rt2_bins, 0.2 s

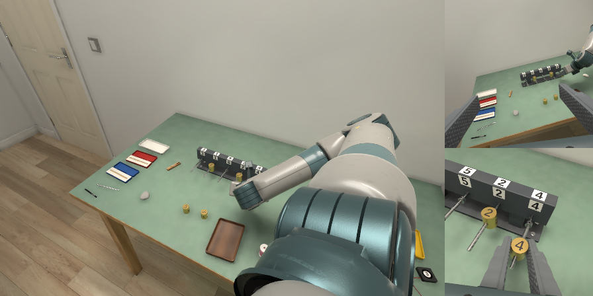R 356 -644 63, 27 -68 -68, -93 -38 0, 25. L 640 -7 436, 0 -95 -30, -100 2 -4, 128. Camera 103 -72 746, 44 -65 -62, -83 -56 0

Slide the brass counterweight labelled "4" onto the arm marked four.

0 130 114 128 128 128 128 230 128 128 128 128 128 128 0
